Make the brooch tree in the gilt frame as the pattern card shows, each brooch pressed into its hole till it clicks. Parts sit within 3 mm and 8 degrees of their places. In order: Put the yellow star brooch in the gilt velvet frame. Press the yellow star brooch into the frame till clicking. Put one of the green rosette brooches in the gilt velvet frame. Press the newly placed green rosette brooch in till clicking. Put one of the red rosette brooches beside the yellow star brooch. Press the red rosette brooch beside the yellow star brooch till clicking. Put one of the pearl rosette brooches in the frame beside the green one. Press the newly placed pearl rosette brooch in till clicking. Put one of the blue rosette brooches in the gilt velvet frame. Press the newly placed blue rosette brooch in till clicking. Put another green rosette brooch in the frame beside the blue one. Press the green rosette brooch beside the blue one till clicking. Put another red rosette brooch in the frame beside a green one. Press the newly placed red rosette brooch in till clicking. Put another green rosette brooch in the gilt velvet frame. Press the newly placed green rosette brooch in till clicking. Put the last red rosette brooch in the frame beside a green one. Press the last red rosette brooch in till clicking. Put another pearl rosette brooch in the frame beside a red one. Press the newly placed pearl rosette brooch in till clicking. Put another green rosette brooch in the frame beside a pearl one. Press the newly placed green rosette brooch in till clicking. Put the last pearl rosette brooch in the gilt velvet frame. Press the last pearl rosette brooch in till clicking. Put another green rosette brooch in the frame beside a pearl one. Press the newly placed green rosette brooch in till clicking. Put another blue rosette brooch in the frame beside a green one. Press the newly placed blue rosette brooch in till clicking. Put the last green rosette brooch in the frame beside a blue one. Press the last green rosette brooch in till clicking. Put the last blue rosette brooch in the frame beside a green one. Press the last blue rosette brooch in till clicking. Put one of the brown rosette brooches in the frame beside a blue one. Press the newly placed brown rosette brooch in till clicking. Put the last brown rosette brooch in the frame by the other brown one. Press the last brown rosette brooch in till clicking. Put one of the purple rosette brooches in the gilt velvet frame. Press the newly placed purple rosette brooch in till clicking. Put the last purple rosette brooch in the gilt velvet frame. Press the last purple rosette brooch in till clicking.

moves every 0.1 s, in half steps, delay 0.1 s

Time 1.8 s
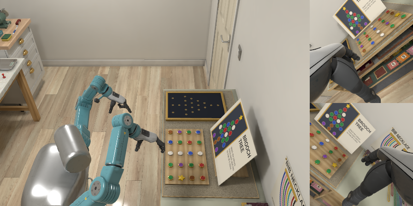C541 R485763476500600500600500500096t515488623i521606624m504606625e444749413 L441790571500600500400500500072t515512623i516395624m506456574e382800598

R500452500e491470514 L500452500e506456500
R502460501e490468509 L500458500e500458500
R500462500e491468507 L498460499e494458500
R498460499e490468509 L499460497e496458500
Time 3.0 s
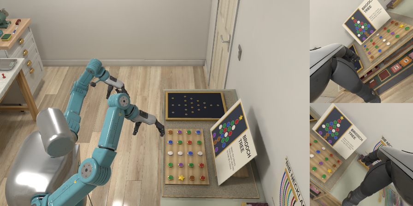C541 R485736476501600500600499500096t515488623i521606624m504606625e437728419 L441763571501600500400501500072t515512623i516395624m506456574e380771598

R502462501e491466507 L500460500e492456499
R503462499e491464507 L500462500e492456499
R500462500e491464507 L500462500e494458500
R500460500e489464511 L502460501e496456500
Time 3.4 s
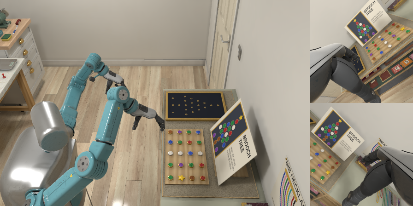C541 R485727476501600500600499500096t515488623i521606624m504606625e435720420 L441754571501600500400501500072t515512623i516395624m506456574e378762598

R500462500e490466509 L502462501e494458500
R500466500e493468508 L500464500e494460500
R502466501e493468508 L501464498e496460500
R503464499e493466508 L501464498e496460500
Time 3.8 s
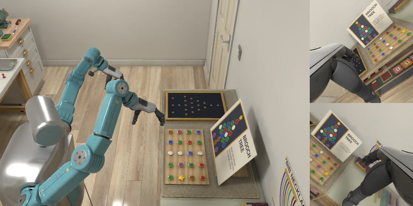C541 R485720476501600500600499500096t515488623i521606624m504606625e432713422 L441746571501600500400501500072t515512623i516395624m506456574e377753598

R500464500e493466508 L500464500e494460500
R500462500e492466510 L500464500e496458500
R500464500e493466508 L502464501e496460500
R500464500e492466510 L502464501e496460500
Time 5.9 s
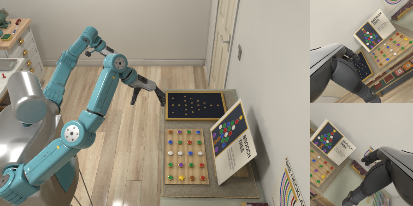C541 R486693476500600500600500500096t515488623i521606624m504606625e428687428 L442719571500600500400500500072t515512623i516395624m506456574e373721598

B500511487
B499519477
B499527467
B500535457
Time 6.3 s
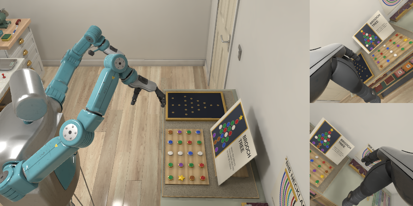C541 R486693475500600500600500495096t515488623i521606624m504606625e426687430 L447719572500600500400500505072t515512623i516395624m506456574e378721602

B500542449
B500548443
B501553437
B501556431
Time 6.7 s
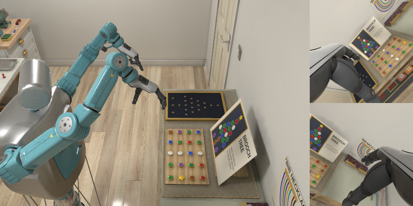C541 R488692474500600500598500478096t515488623i521606624m504606625e421687438 L465719576500600500402500522072t515512623i516395624m506456574e400721615

B501559427
B502562424
B502563423
B502563423
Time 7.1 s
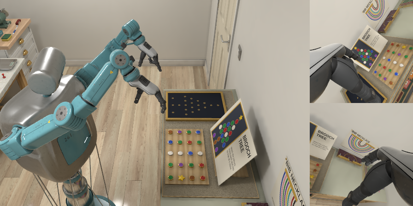C541 R489692471500600500590500456096t515488623i521606624m504606625e416687452 L490719576500600500410500544072t515512623i516395624m506456574e436720629

B501562425
B501559428
B501555432
B501551437
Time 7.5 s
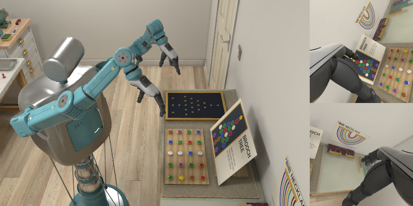C541 R489692469500600500577500437096t515488623i521606624m504606625e414687467 L515719570500600500423500563072t515512623i516395624m506456574e475720634

B501547443
B500541450
B500534458
B500526468
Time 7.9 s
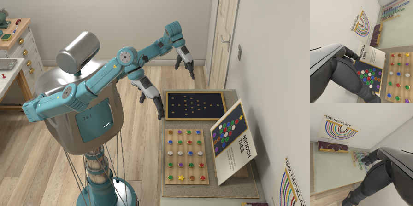C541 R490693467500600500565500424096t515488623i521606624m504606625e415687478 L533719562499600500435499576072t515512623i516395624m506456574e505720632

B499518478
B499510487
hold
hold
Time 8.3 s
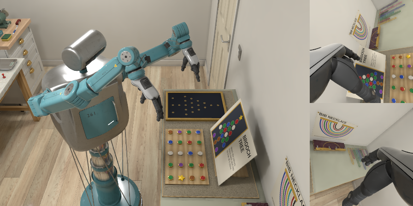C541 R490693466500600500560500420096t515488623i521606624m504606625e416687483 L538719558500600500439500580072t515512623i516395624m506456574e517721629

hold
hold
hold
hold
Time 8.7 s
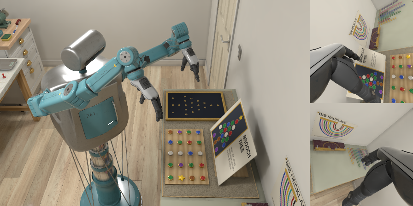C541 R489693465500600500561500420096t515488623i521606624m504606625e416687483 L538719558500600500439500579072t515512623i516395624m506456574e517721629

hold
hold
hold
L503502503
L509506505
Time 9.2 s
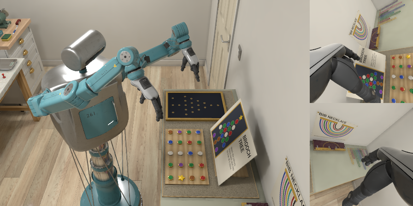C541 R489693466500600500561500420096t515488623i521606624m504606625e416687483 L538719558500600500439500579072t515512623i516395624m506456574e517721629

L517512511499498502500
L524518515
L529526519499500504500
L535534522500500506500
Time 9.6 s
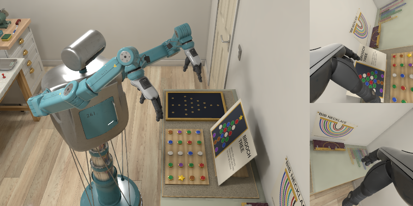C541 R489693466500600500561500420096t515488623i521606624m504606625e416687483 L542722561498600500439499579072t515512623i516395624m506456574e516723631

Re498500499 L540544525500500506500e493536508
L543554527500500506500e494544504
L544564525498502506500e492550505
L544576521499504508500e490554505
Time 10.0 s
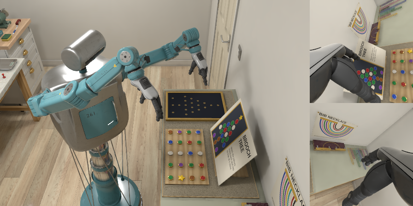C541 R489692466500600500561500421096t515488623i521606624m504606625e416687483 L550732566493600499439496579072t515512623i516395624m506456574e515730633

L539588515498508510500e493556497
L535598504498512510500e493564489
L528608493498514510500e494568481
L519614477496518509500e495570473
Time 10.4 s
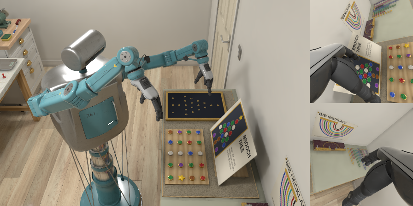C541 R489692466500600500561500421096t515488623i521606624m504606625e416687483 L558752569485599499445493583072t515512623i516395624m506456574e513743632

L510620461497524507500e497570463
L501620445498528506500e500566453
L489618427498532506500e502562443
L477614412497536503500e501560434
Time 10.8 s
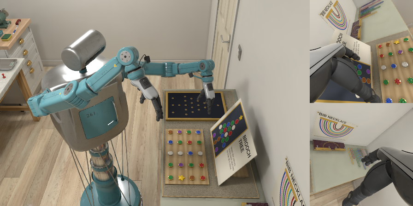C541 R489693466500600500561500420096t515488623i521606624m504606625e416687483 L560778559479598500462492592072t515512623i516395624m506456574e513757624

L467604400496540500500e502554426
L460594391494544500500
L452582384493546497500
L444570381491548495500
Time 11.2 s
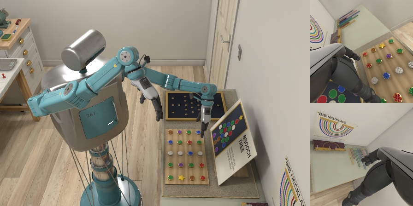C541 R489692466500600500561500420096t515488623i521606624m504606625e416687483 L552800537478598504493494600072t515512623i516395624m506456574e514768609

L439560383490548492500e501520417
L440548388491546490500e502510422
L440536397491544490500e498504425
L443526406492540488500e497500428
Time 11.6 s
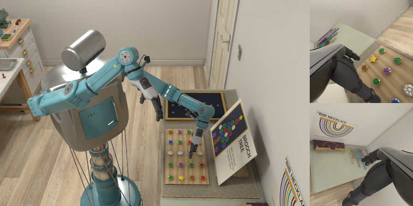C541 R489693466500600500561500420096t515488623i521606624m504606625e416687483 L540812512486599505529500596072t515512623i516395624m506456574e514773590

L449520419492536488500e496496437
L455514432492532488500e497494445
L463510444493528489500e498494454
L472508455495522492500e497494463
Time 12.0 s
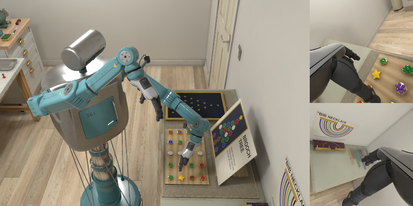C541 R489693466500600500561500420096t515488623i521606624m504606625e416687483 L530816495495600502553501585072t515512623i516395624m506456574e513772576

L480504469496516492500e497494473
L488500481498510495500
L495500492
hold
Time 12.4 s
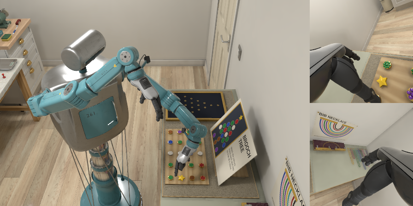C541 R489692466500600500561500420096t515488623i521606624m504606625e416687483 L526817489500600500562500578072t515512623i516395624m506456574e513771569

hold
L500508500t500497501i500508502
L503516499t500491501i500514501
L503520497t500489501i500516498
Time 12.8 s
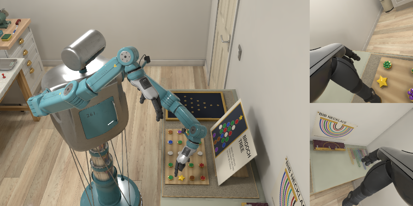C541 R489693466500600500561500420096t515488623i521606624m504606625e416687483 L526818489500600500562500579069t515511623i516399625m506456574e512771569

L503520497t500489501i500512494
L503524497t500491498i500511486
L503526499t500489492i501511485
L501524498t500488486i501510489
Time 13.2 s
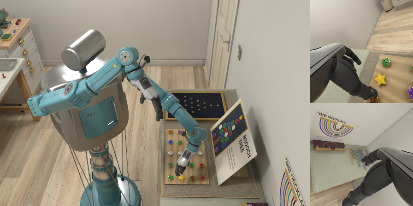C541 R489692466500600500561500420096t515488623i521606624m504606625e416687483 L527823488500600500562500579045t515497624i516418616m506456574e511772567

L501524498t500489484i500503495
L503526499t501490488i500502498
L503526499t499499500i500504499
L501524498t500494502i502511497m500500498
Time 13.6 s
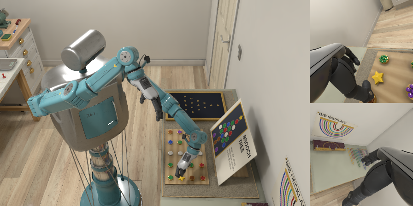C541 R489692466500600500561500420096t515488623i521606624m504606625e416687483 L527828488500600500562500579028t516483607i516425607m506456574e510773566

L501520498t500498498i500502500m500501500
L503518499t501499496m500500501
L501518498m500500501
L500516500t500499499
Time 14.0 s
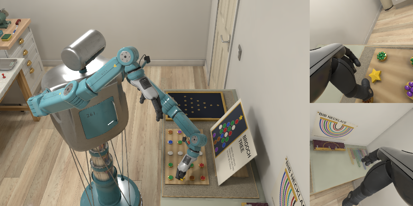C541 R489692466500600500561500420096t515488623i521606624m504606625e416687483 L527833488500600500562500579024t516481607i517428607m506457574e509773564

L500514500
L500512500
L500510500
L500506500
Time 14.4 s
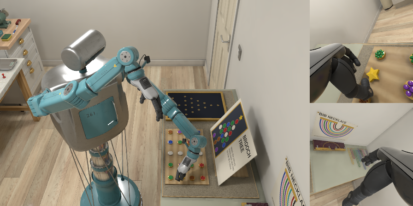C541 R489692466500600500561500420096t515488623i521606624m504606625e416687483 L527836487500600500562500579023t516480606i517427607m506456574e508774562

L500504500
hold
L500502500
hold
hold
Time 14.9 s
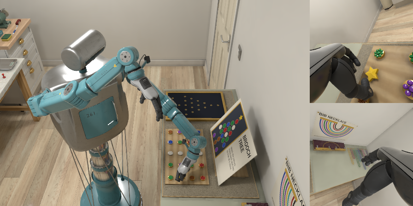C541 R489692466500600500561500420096t515488623i521606624m504606625e416687483 L527837488500600500562500579023t516479606i517427607m506456574e508774562

hold
L499504502
L499508502
L499512504
L499512504
